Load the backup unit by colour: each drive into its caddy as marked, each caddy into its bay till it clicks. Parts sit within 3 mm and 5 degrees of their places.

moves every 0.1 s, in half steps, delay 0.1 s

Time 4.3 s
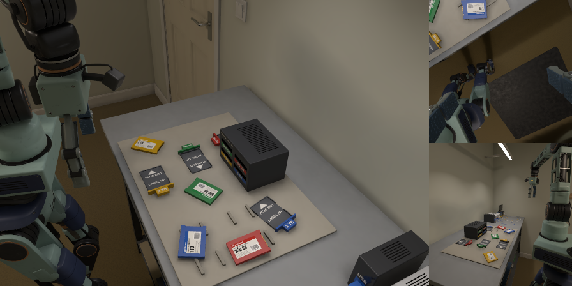C539 R443611379500600500520500402138e378537438

hold
B501498500
B503493500
B505487500
B508481500
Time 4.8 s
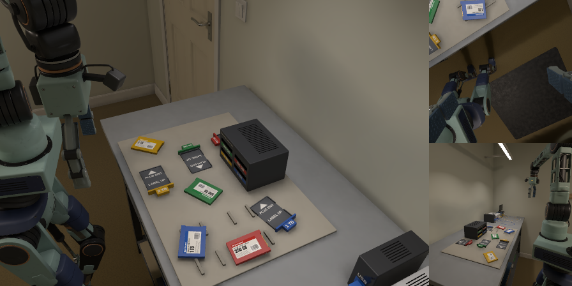C539 R445611377500600500520500402138e380537436

B510475500
B512470500
B513467499
B514466499
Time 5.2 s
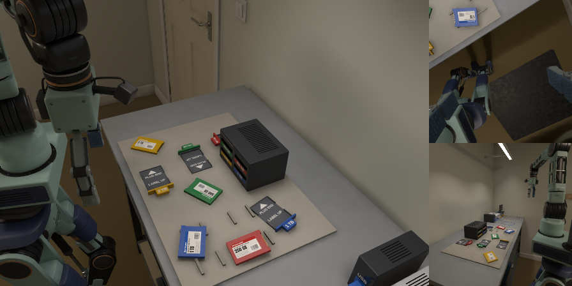C539 R452611365500600500519500402138e387537425

B514466500
B514468500
B512471500
B510474500
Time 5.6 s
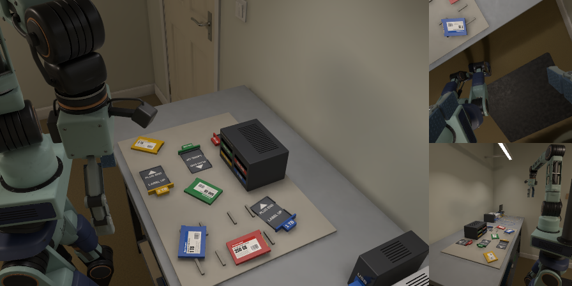C539 R461611353500600500519500402138e396537412

B509479500
B507485500
B503492500
hold
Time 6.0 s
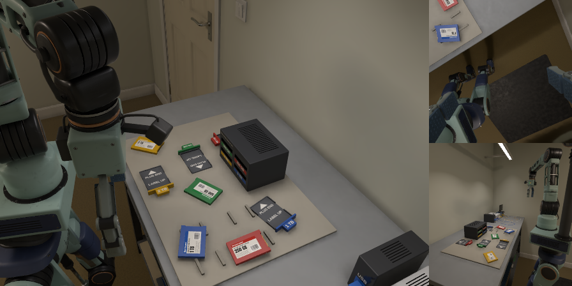C539 R466611346500600500519501402138e400537405

hold
hold
hold
hold
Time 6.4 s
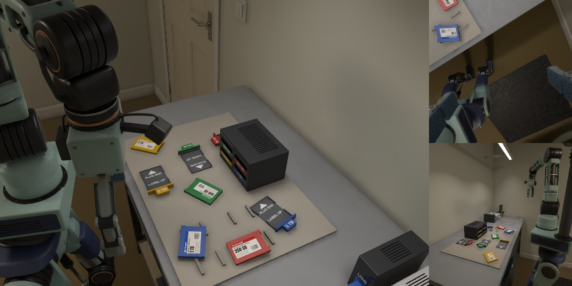C539 R465611346500600500519500402138e400537405

hold
hold
R506518513500492500460
R511540528500480500460
R518562545500470500460
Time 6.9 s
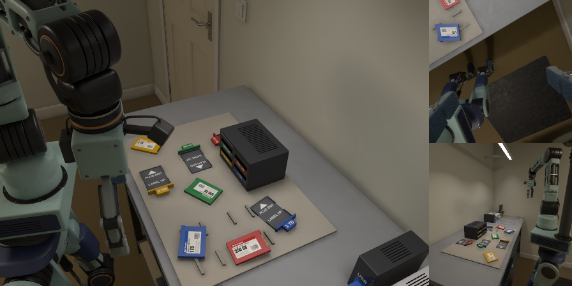C539 R466615349500600500526500404127e400537406

R523576554500464500463
R524582557500460500500
R525584559500460500500
R526586561499460498500
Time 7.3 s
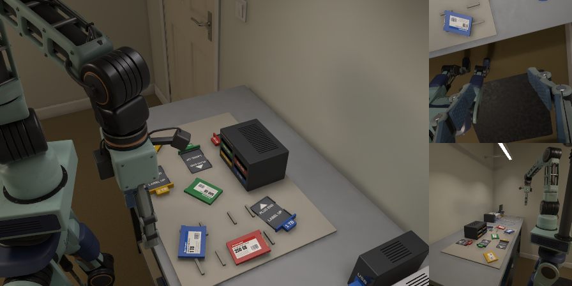C539 R471633362499600500553501415090e401537407

R526588563499458498500
R524584562500458500500
R526586561502458499500
R527586561501458497500
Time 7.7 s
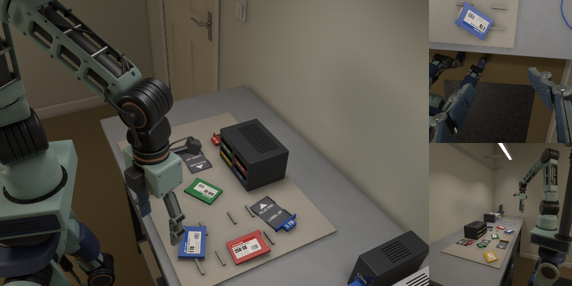C539 R477652375499600500577501437090e407538403

R525584559499460498500
R524586562500458500500
R526584561502458499500e556524459
R527584561501460497500e561528462
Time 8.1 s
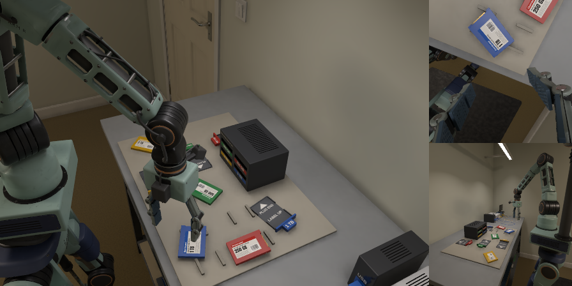C539 R482672389499600500594501465090e418543396

R525582559499460498500e568534470
R522578556499462498500e569536480
R519566547501470497500
R513548534501478497500
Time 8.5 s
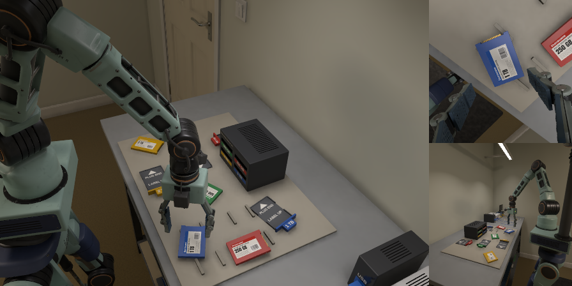C539 R487689401500600500600500492090e433550391

R509528520500486500500
R506514511500492500500
hold
hold
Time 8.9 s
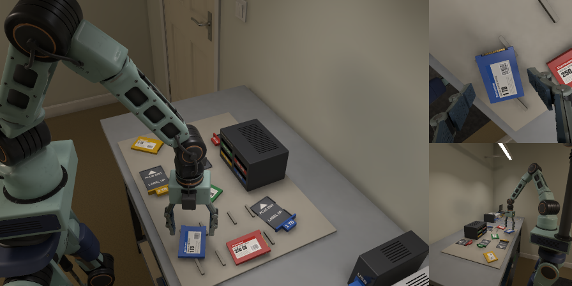C539 R489693404500600500600500499090e437553391

hold
R500512500
R499528498
R501536497
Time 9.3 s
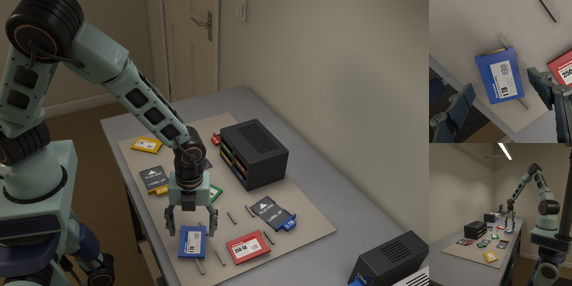C539 R489695403500600500600500499090e439554391

R500534500500500500492
R500526500
R500516500
R499506498
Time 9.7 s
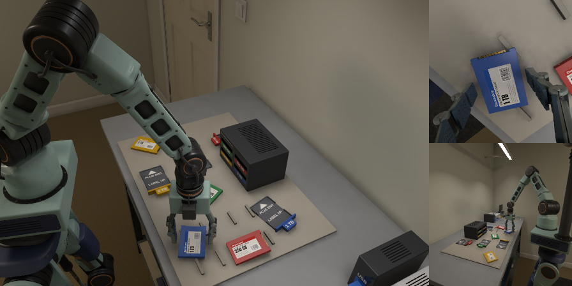C539 R489701403500600500600500499082e444557390

R500502500
hold
R500500500500500500478
hold
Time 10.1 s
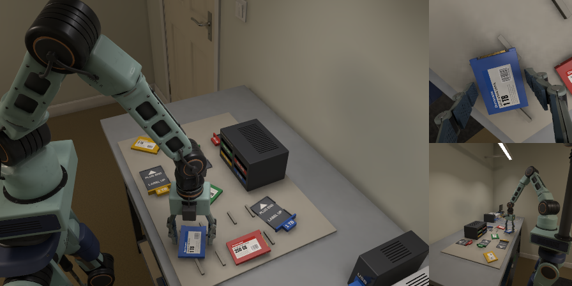C539 R489702403500600500600500499076e444557390

hold
hold
hold
hold
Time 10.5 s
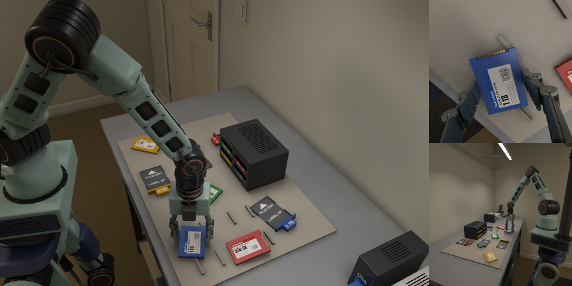C539 R489702403500600500600500499069e444557390

hold
hold
R503484501
R508470504500498500500
R530468516500488500500
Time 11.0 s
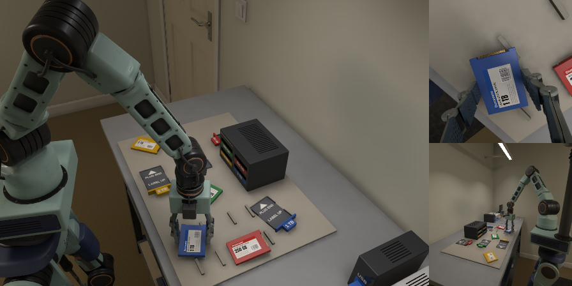C539 R489698404500600500600500499069e442556391

R557476528499478503500
R577486539499472504500
R590494547499468504500
R593498548501466504500
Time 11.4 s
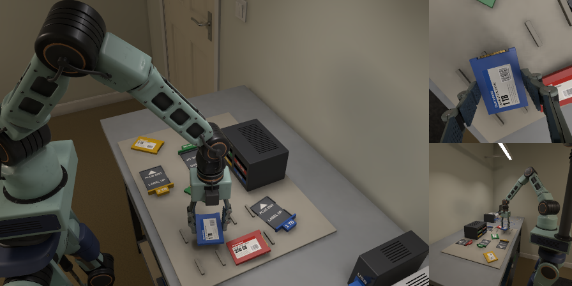C539 R505695412497600499598503519069e450562391

R593500548501466504500
R595498548501466502500
R595498548501466502500
R592498546503466501500
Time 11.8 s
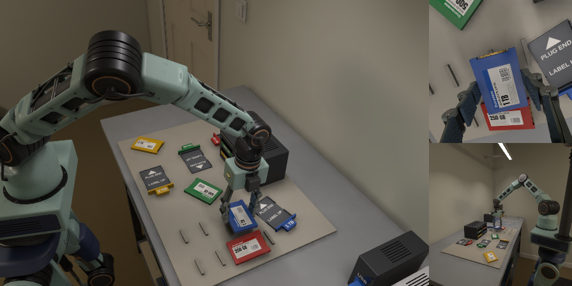C539 R525695422493600498589507544069e463575395

R592498546503466501500
R579502538501472502500
R564506530501478502500
R540512519502486499500
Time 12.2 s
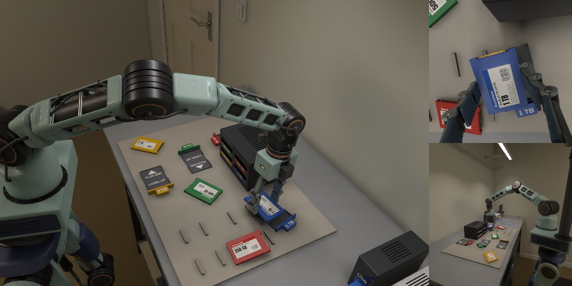C539 R542695431490599498577509563069e474591403

R518514509501494497500
R504508501
R502502499
R500500500500500500500
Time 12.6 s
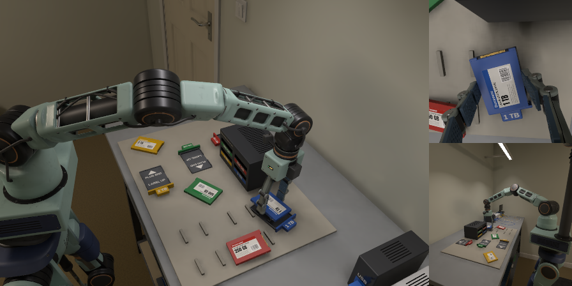C539 R544697432491600498576508565069e475594404

R500500500
R499500498
R499508496499500498500
R498518494501500497500
R499518496501500497500
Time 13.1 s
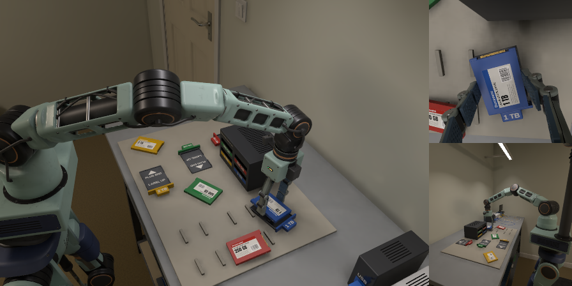C539 R544699432491600498575508565069e475594404

R501514497
R503508497
R506506494
R505504494497500499500
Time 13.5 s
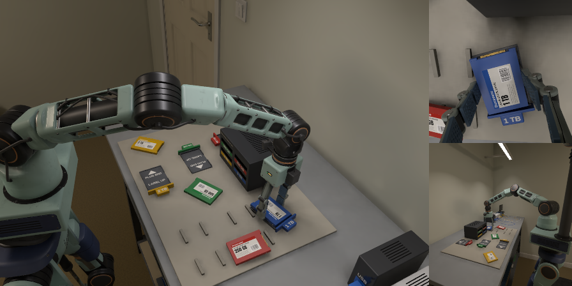C539 R545701431492600498575507565069e476596403

R502504499495500497500
R503502503495500497500
R506502505499500496500
R503506503506500492500
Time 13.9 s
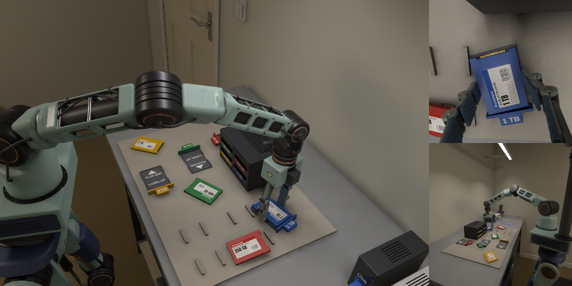C539 R546702431494600496576507565069e476595405

R498508501509500489500
R497504499508500491500
hold
hold
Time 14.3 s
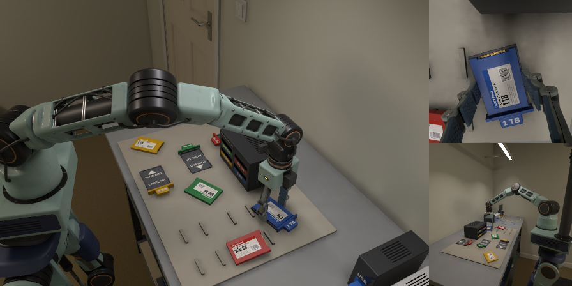C539 R545703431500600501576499565069e474592401

R500502500500500500510
hold
hold
hold
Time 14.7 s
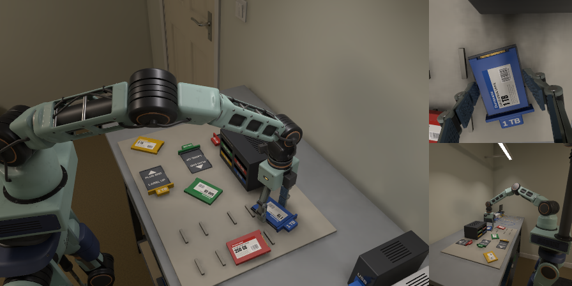C539 R545704431500600501576499565079e474592401

hold
hold
R500486500
R501474497
R511472488
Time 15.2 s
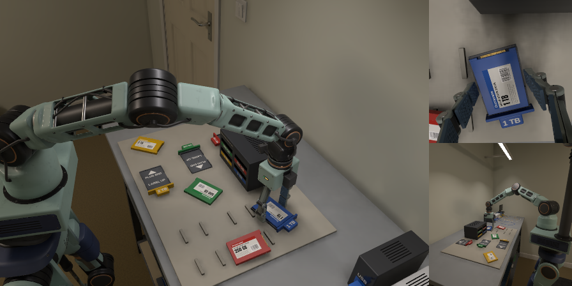C539 R546702431500600501576499565079e473590400

R521478474500500500476
R535486458
R545490444498500501500
R542498447
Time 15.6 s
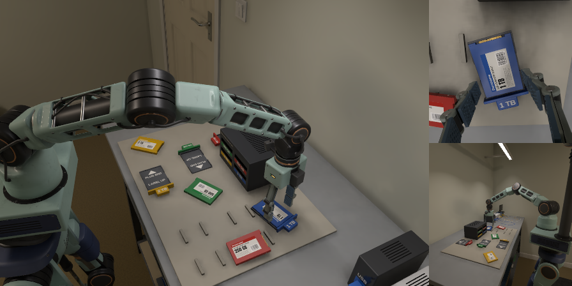C539 R551697424500600501576499565060e474594399

R532504461
R520506477
R508504491
R502504499
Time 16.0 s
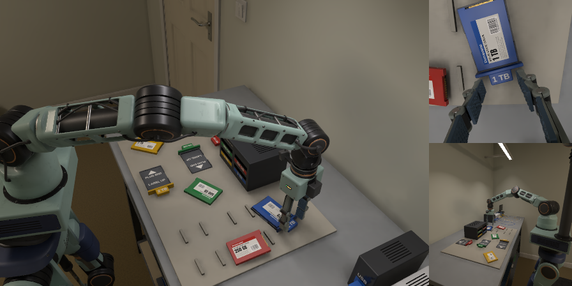C539 R557698417500600500576500565055e476600399

hold
hold
hold
R501508502
R499518503
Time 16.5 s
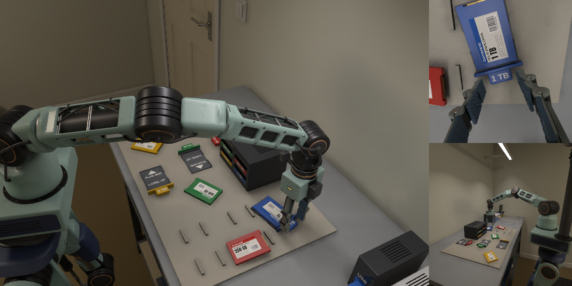C539 R558698417500600500576500565055e476600399

R499522503
R500518500500500500494
R500514500
R500508500
